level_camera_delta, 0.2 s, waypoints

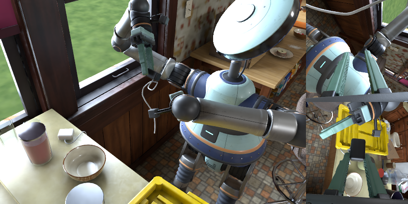R -3 426 702, 16 66 -73, -53 -57 -63, 29. L 90 538 683, -1 58 81, -35 -76 54, 32. Camera 792, 2 61 79, 100 -3 0

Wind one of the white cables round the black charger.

R500500500500500500471 L500497504527478464500
